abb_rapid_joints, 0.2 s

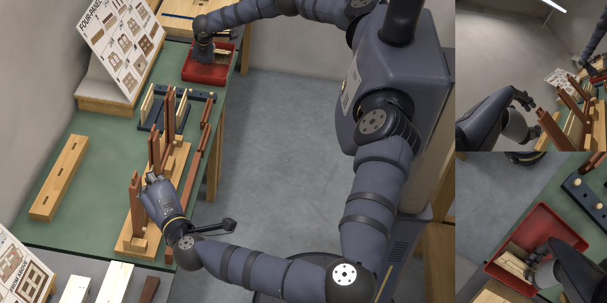R joints 58 51 -86 45 63 -61 -79, 509 -639 876, -4 -88 -48, 5 47 -88, 4, tips 15 36 124, 24 54 126, 6 55 125, -10 43 56, -22 42 51. L joints 44 74 -63 97 -4 35 73, 537 258 1113, 39 -60 -70, -38 58 -72, 35, tips 15 -22 125, 24 -72 126, 6 -72 125, -9 -40 66, -21 -39 60. Torso joints 830. Camera 353 1106 2125, 3 -71 -71, -99 -9 5
T_ROB_R: MoveAbsJ [57.9,50.8,-86.3,45.3,62.6,-61.1,-78.7], vmax, fine, tool0;
T_ROB_R: g_MoveTo 3.9;
T_ROB_R: Set_thumb [15.1,35.7,124.3];
T_ROB_R: Set_index [23.9,54.4,125.7];
T_ROB_R: Set_middle [6.1,54.8,124.7];
T_ROB_R: Set_ring [-9.9,42.8,55.6];
T_ROB_R: Set_little [-21.7,41.5,50.7];
T_ROB_L: MoveAbsJ [44.1,74.3,-62.5,97.4,-4.2,35.2,73.3], vmax, fine, tool0;
T_ROB_L: g_MoveTo 34.9;
T_ROB_L: Set_thumb [14.7,-21.9,124.6];
T_ROB_L: Set_index [23.7,-71.9,125.9];
T_ROB_L: Set_middle [6.4,-71.8,125.4];
T_ROB_L: Set_ring [-9.5,-40.0,65.7];
T_ROB_L: Set_little [-21.3,-38.7,59.5];
Set_torso [830.2];

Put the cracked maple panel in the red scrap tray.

T_ROB_R: MoveAbsJ [57.8,50.9,-86.4,46.1,62.2,-61.3,-77.8], vmax, fine, tool0;
T_ROB_R: g_MoveTo 9.7;
T_ROB_R: Set_thumb [15.1,32.2,124.2];
T_ROB_R: Set_index [23.9,57.9,125.7];
T_ROB_R: Set_middle [6.1,58.8,124.7];
T_ROB_R: Set_ring [-10.0,43.0,55.2];
T_ROB_R: Set_little [-21.3,41.5,50.8];
T_ROB_L: Set_thumb [14.9,-21.5,124.7];
T_ROB_L: Set_index [23.6,-71.1,126.1];
T_ROB_L: Set_middle [6.3,-71.3,125.3];
T_ROB_L: Set_ring [-9.5,-40.0,65.9];
T_ROB_L: Set_little [-21.2,-38.7,59.5];
